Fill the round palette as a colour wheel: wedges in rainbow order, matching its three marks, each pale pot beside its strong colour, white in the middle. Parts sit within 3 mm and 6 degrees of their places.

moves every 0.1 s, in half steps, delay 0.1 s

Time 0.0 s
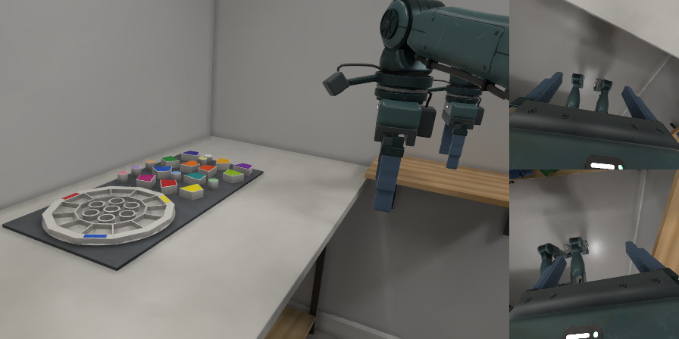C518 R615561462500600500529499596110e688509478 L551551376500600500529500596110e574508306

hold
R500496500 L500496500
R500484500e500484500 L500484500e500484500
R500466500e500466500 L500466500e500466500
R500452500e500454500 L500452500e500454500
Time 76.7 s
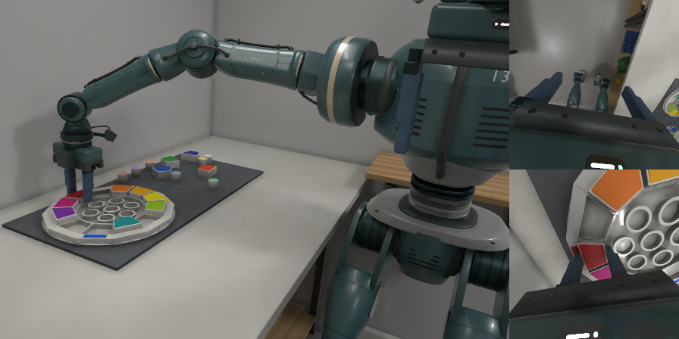C518 R404601469497600499591502458041e473515476 L554526333500600500414500552110e628483338

hold
hold
R502510504
R502502501500500500500
R500500500e503498512
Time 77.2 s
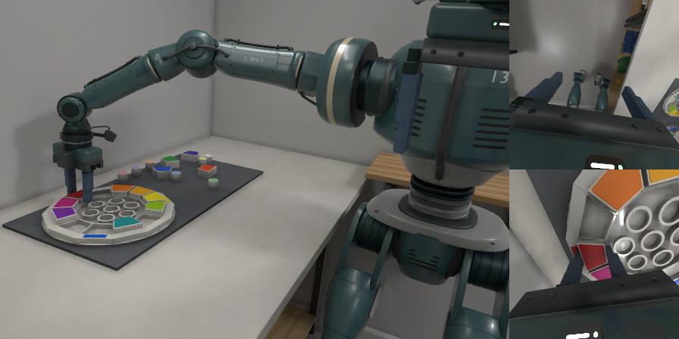C518 R404601469497600499591502458041e473515475 L554526333500600500414500552110e627483338

R500498500500500500510
R500498500500500500509
hold
hold
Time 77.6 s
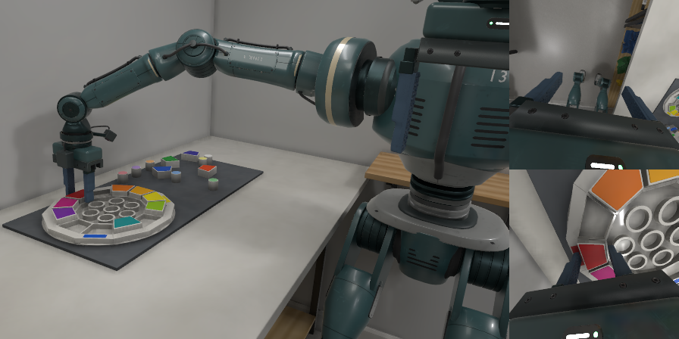C518 R404601469497600499591502458050e474515477 L554526333500600500414500552110e627483338

R500498500
R501486498
R503472500e510486526
R513466510500498500500
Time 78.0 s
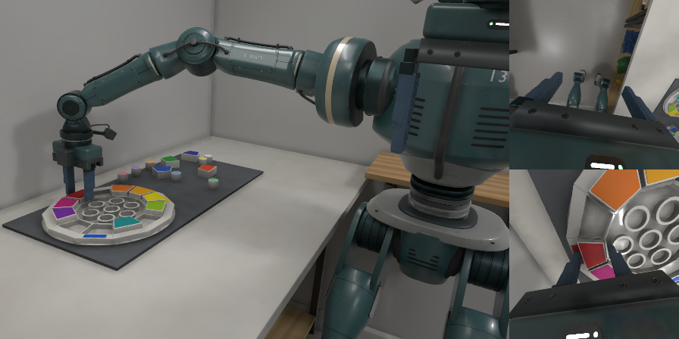C518 R404599469497600499591502458050e474514477 L554526333500600500414500552110e627483338

R524470521
R533478529500498500500e523464549
R539486534500498500500e523460541
R544492540500498497500e527456534
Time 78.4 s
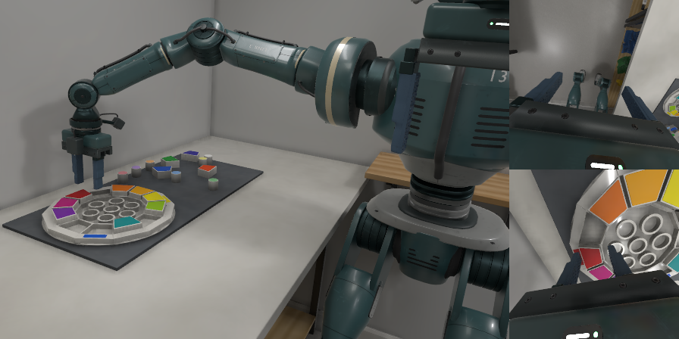C518 R410594474497600499591503459050e478508487 L554526333500600500414500552110e627483338

R546494545500498497500
R558496556501496498500
R576498575
R587498590501496498500e551448548
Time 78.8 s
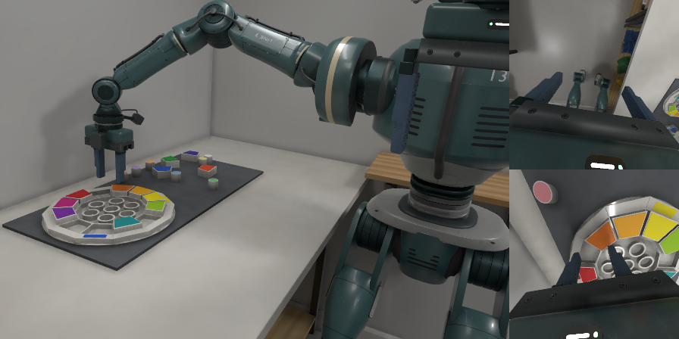C518 R420592485498600499592502461050e483498493 L554526333500600500414500552110e627483338

R589498594e560460560
R590502592500496497500e561468559
R590502592501496498500e558468546
R589500591501496498500e561476549
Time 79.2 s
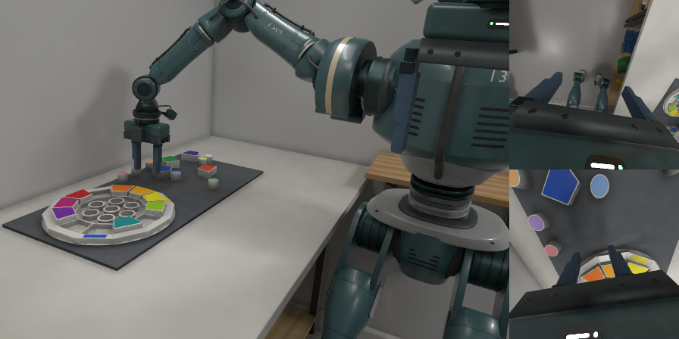C518 R439592505498600499593501463050e494489504 L554526333500600500414500552110e627483338

R589498591501496498500e565482549
R589498591501496498500
R589500591501496498500
R581504585501496498500
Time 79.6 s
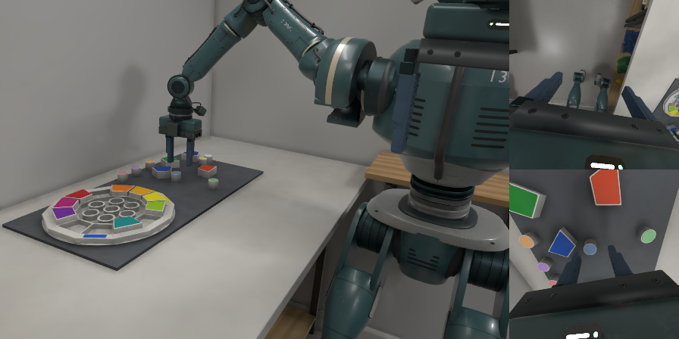C518 R458592524499600500594501466050e508484514 L554526333500600500414500552110e627483338

R573510576501496498500
R555516556
R532518533
R512516514
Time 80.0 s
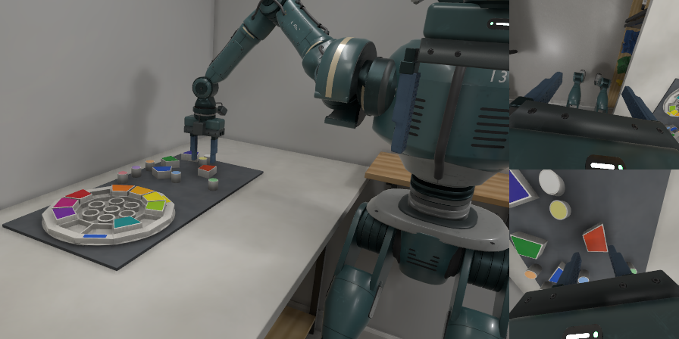C518 R472595538499600500595501468050e518484521 L554526333500600500414500552110e627483338

R503510505
R502506501
R500502500
hold
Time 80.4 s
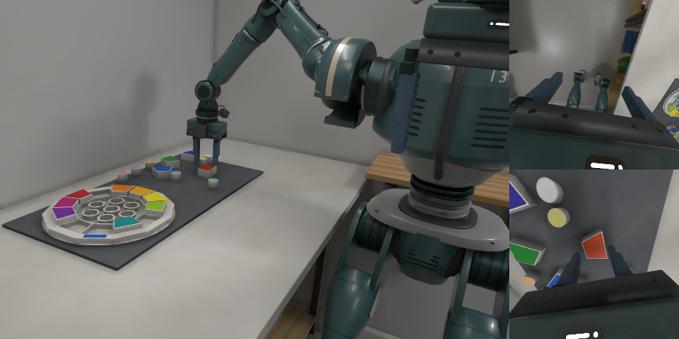C518 R473597540499600500595501468050e519486522 L554526333500600500414500552110e627483338

hold
R500502500
R502514501498498499500
R502526504
R500528503
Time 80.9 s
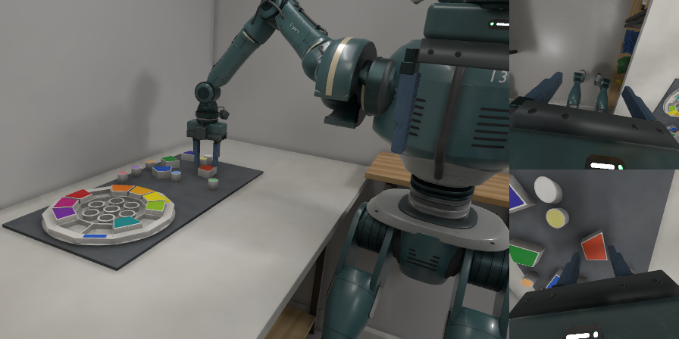C518 R473599540500600500595500468050e518486522 L554526333500600500414500552110e627483338

R502520501501500498460
R501510498501500498460
R500502500500500500460
R499500502499500502490
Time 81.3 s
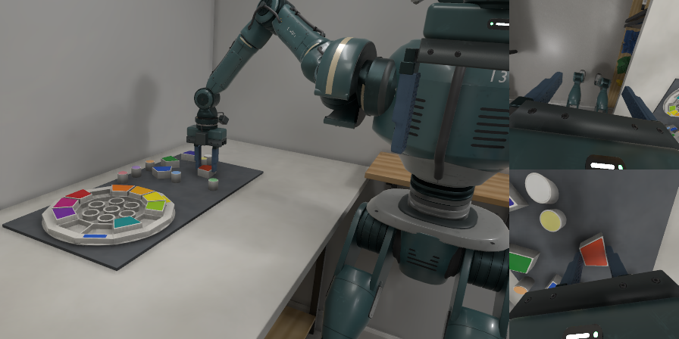C518 R473602540501600500595499469041e516489523 L554526333500600500414500552110e627483338

R499500502500500500490
R500500500502500501490
R500500500
hold
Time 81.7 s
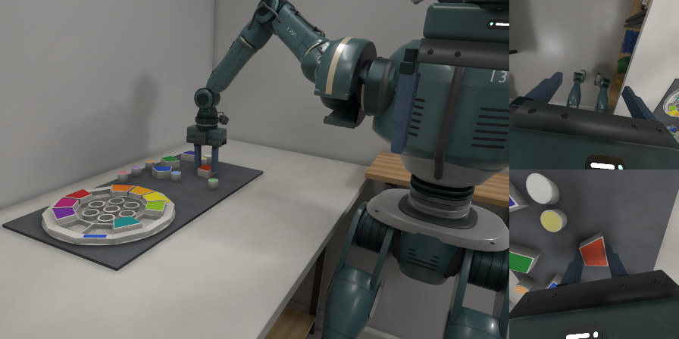C518 R473602540500600500595500469041e516489523 L554526333500600500414500552110e627483338

hold
hold
R500480500
R498460499500498500500
R493448492500490500500
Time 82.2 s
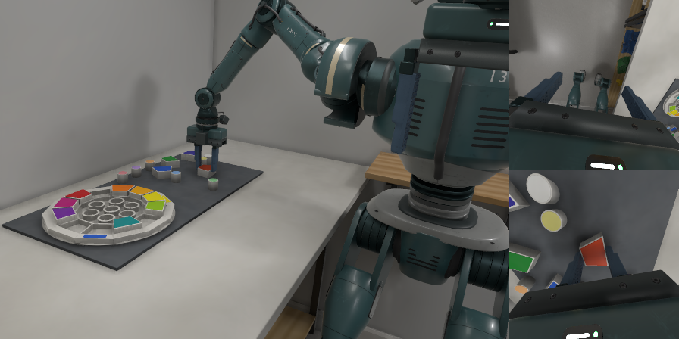C518 R473601540500600500595500469041e517488523 L554526333500600500414500552110e627483338

R482452481500478500500
R465466464502458501500
R449480449503440502500
R439492439503428502500
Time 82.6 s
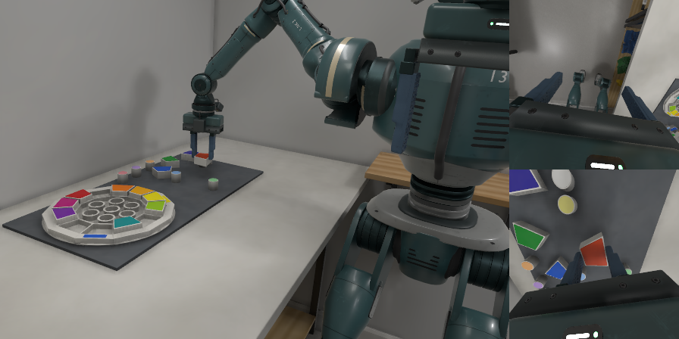C518 R469591536500600501599501484041e519483521 L554526333500600500414500552110e627483338

R436498436504422501500
R434500435504420501500
R433500434504422501500
R433500434504422501500
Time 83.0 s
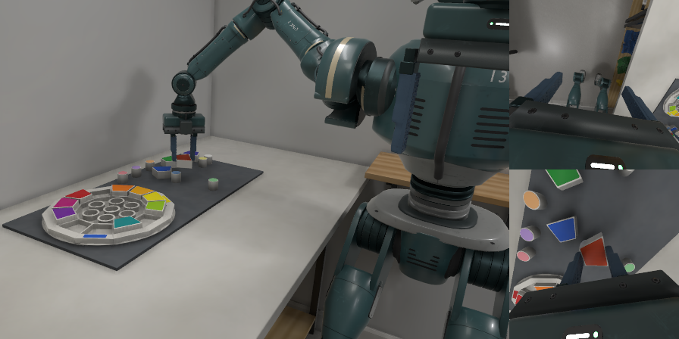C518 R456590523498600504592500538041e513486519 L554526333500600500414500552110e627483338

R434500435504422501500
R435500433506422499500
R433500434507420501500
R433500434507420501500
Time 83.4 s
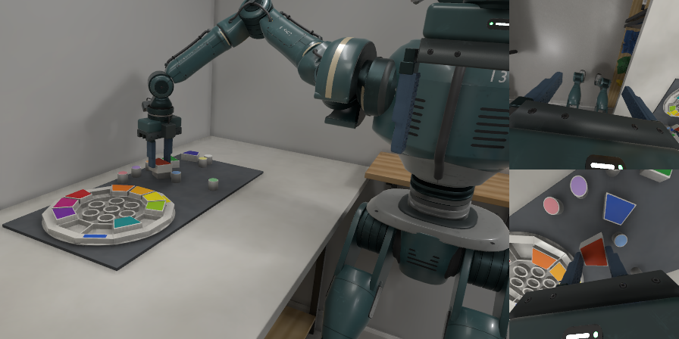C518 R442590509496600506557497582041e504493517 L554526333500600500414500552110e627483338

R433500434507422498500
R434500435507422498500
R433500434510422497500
R433500434510422497500
